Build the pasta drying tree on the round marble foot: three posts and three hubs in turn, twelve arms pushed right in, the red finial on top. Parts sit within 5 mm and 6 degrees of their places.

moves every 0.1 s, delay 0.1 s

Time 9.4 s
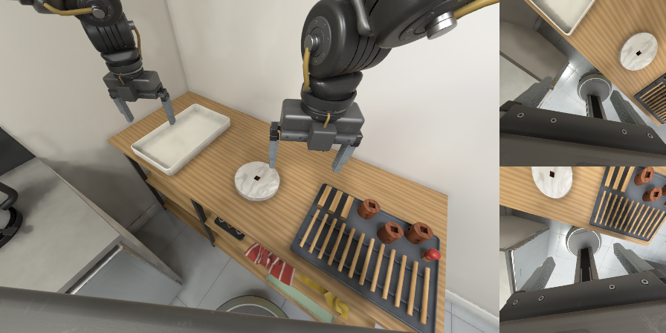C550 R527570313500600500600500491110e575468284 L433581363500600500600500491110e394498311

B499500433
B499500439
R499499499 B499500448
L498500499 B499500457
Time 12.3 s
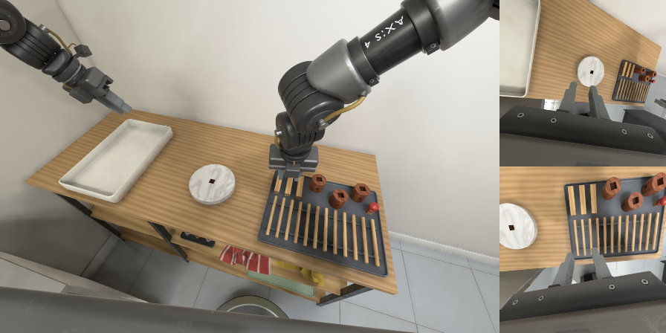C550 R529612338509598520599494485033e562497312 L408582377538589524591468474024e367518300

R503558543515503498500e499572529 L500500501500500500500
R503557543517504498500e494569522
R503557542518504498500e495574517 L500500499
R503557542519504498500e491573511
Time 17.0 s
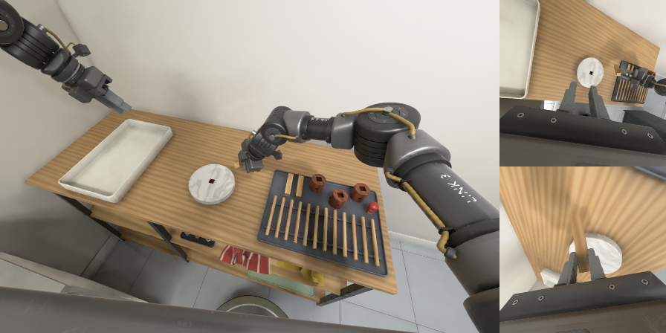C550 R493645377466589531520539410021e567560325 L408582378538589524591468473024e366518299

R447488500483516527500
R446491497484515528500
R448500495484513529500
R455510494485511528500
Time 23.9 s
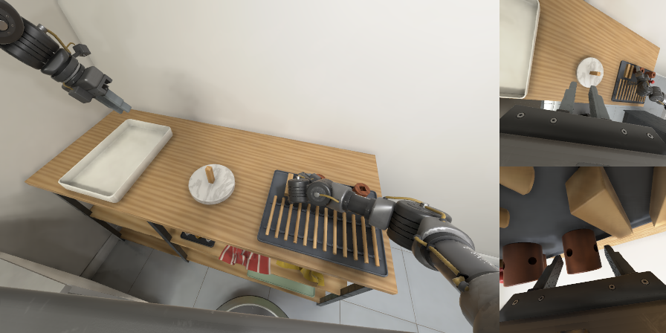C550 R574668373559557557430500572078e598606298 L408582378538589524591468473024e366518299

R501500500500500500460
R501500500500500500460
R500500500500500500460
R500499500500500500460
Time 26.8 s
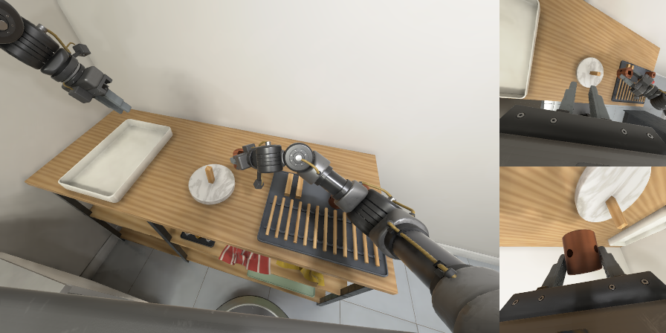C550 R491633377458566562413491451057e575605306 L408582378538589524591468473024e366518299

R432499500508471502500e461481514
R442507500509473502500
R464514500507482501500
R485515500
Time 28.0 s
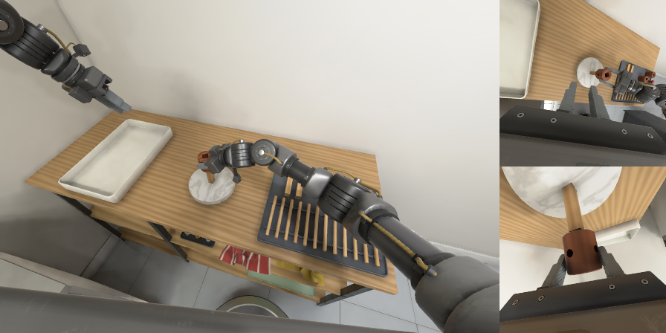C550 R457637377430558542449500414057e558598311 L408582378538589524591468473024e366518299

hold
R501499500
R501499500
hold
hold
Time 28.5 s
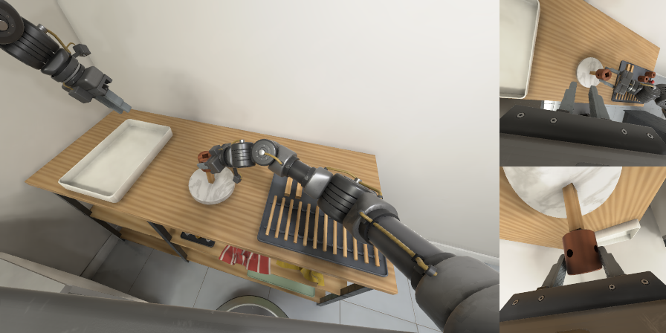C550 R458637377430558542448500414057e558598311 L408582378538589524591468473024e366518299

R500501500500500501500
R500503500
R500506500
R500508500
R500511499
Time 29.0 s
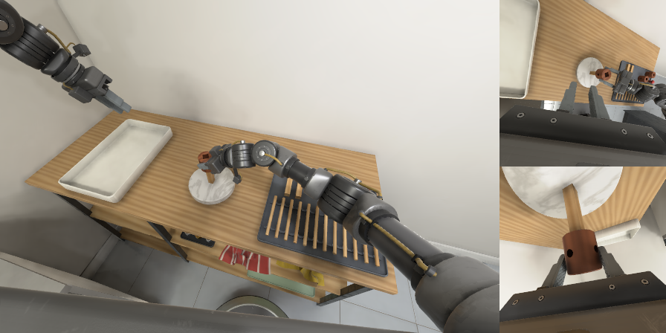C550 R457638377430557542448500414057e558599311 L408582378538589524591468473024e366518299

R500513499
R500512499
R500510500
R501506500
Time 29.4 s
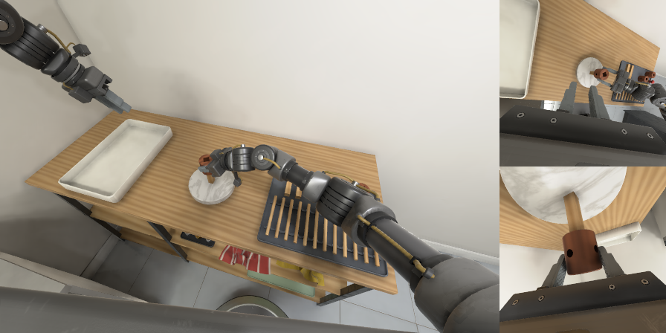C550 R457643377430557542449500414057e557600310 L408582378538589524591468473024e366518299

R501503500
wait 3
R500500500
R500501500
hold
hold
R500501500500500500519
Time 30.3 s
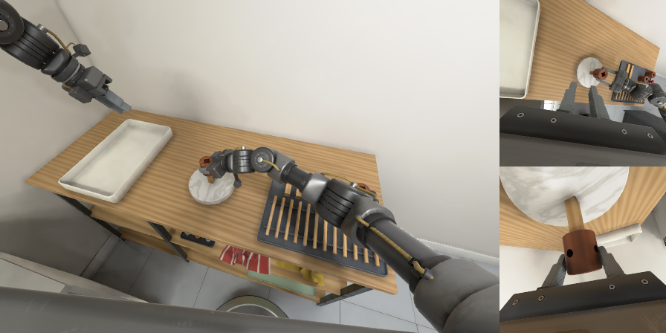C550 R457644377430557542449500414057e556601309 L408582378538589524591468473024e366518299

hold
hold
hold
hold
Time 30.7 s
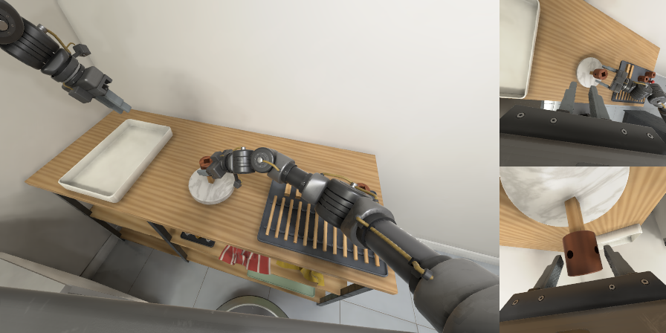C550 R457645377430557542449500414076e556601309 L408582378538589524591468473024e366518299

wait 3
R505491497
R512482493
R525468489498504500500
R539464486496510499460
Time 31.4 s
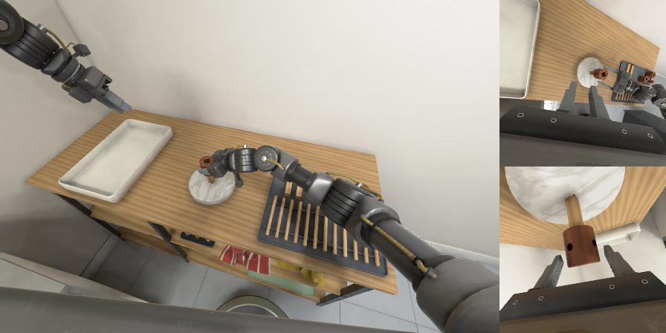C550 R460640375430557542448500414076e560601310 L408582378538589524591468473024e367518299

R554477490493519499460e540510492
R564499496490527498460e536518484
R571518500489532498460
R573525500490534498473
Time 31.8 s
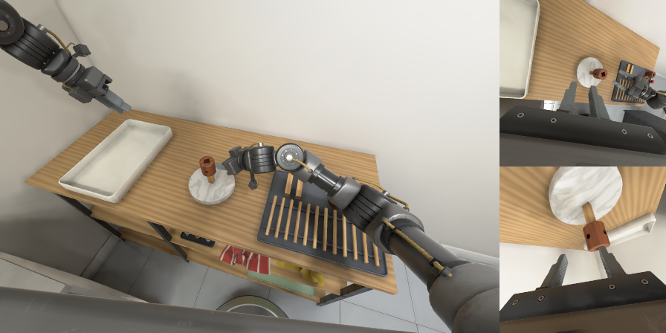C550 R480634372444563553427493432053e574604307 L408582378538589524591468473024e366518300

R575529498490535498500
R576529497490535497500
R577529496489534496500e513521476
R576530495489534495500e504522476
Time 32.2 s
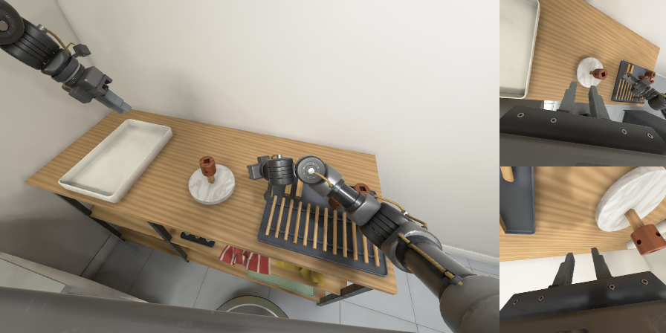C550 R509644372472572564405489471033e585612299 L408582378538589524591468473024e366518299

R574533494488533494500
R570536494487532493500
R554536495489527493500
R535532496492520494500
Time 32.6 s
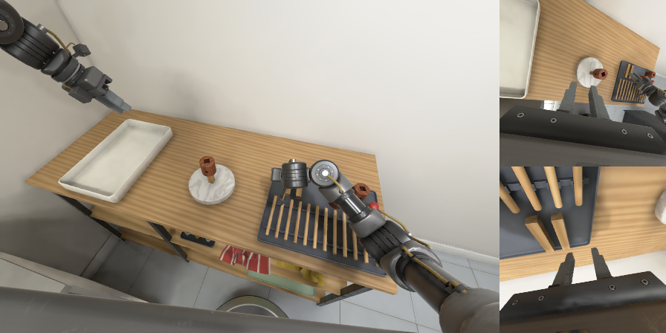C550 R536656370503582557401495513033e586619290 L408582378538589524591468473024e366518299

R517521497495512496500
hold
hold
hold
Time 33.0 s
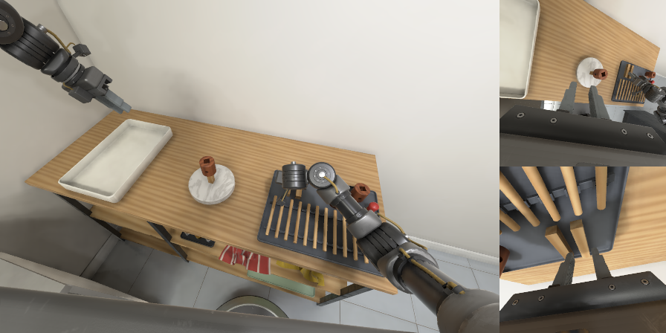C550 R542663369515585551404500528033e584620289 L408582378538589524591468473024e366518299

R500500500
R500506500
R499517500
R500525500
R501526500
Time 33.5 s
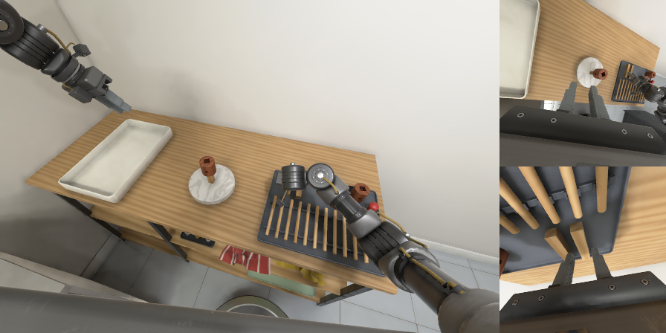C550 R542664369515585551404500527033e585619290 L408582378538589524591468473024e366518299

R501519500
R501512499
R500506500
hold
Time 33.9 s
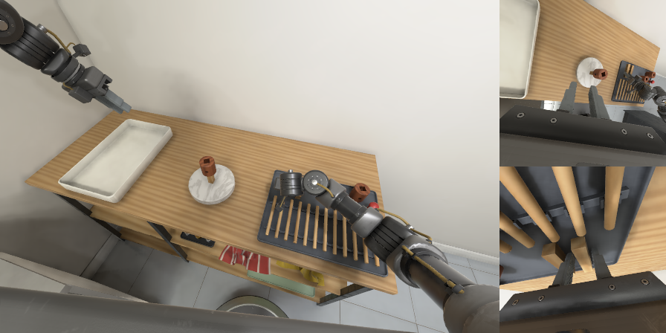C550 R542673369515585551404500528033e588617292 L408582378538589524591468473024e366518299

hold
hold
R500499500501500500467
hold
hold
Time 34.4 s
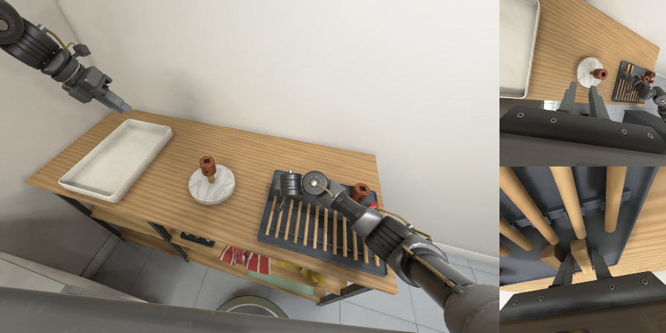C550 R542674369515585551404500527033e589617292 L408582378538589524591468473024e366518299

hold
hold
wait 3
R500489499
R499477499500501501500
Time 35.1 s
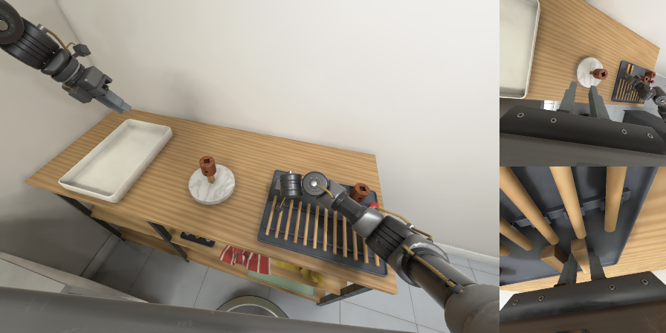C550 R542674369515584551404500528021e589617292 L408582378538589524591468473024e366518299

R495464498502508507500
R491460496504517513500
R485460493506523519500
R481462490507526521500
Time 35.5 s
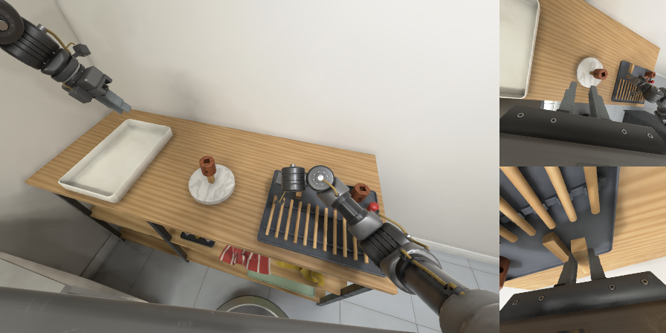C550 R541663368512585552407491536021e584621288 L408582378538589524591468473024e366518299

R476465488507527522500
R473466488506527523500
R471468489506527524500
R469469490505526524500
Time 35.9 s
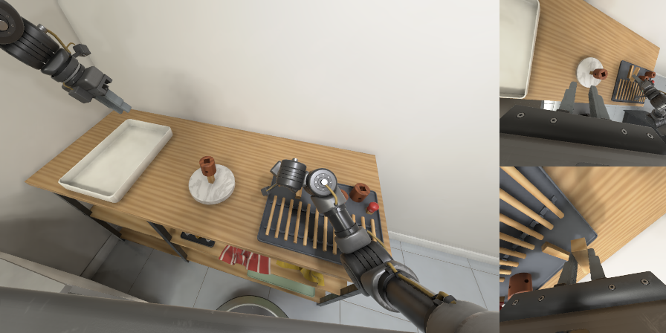C550 R532649364507583556431463563021e572628281 L408582378538589524591468473024e366518299

R467470490505526524500
R466472491504525524500
R465473493504525525500
R463473495504525526500
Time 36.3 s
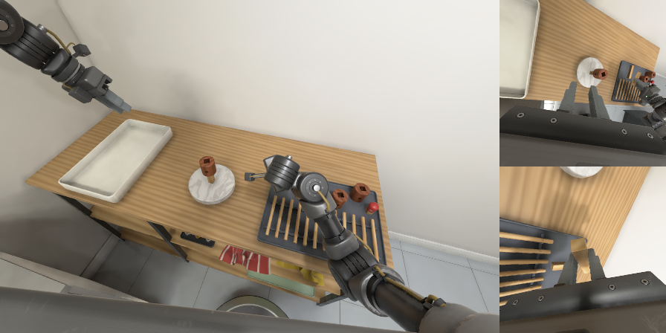C550 R522639361501581559466445576021e565629279 L408582378538589524591468473024e366518299

R461474497504524526500
R460475498504523526500
R458476501503523526500
R457476504503523527500
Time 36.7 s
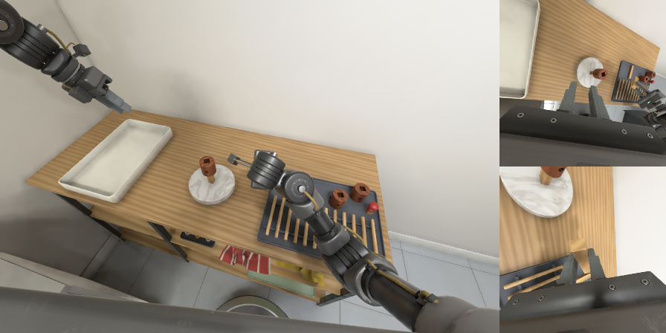C550 R505627359494576565518437576021e561626285 L408582378538589524591468473024e366518299

R454476508503522528500
R452476511503522529500
R451478515503521529500
R450479518503521529500
